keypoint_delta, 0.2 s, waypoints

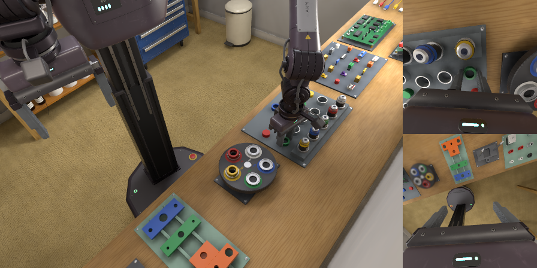R -249 323 337, 0 100 0, -83 0 -55, 110. L 193 709 555, 0 100 0, -82 0 -57, 30. Base. Camera 1581, -8 76 64, 99 10 0

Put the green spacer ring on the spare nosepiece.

R500500500 L500496500524500517474500483 B500500500
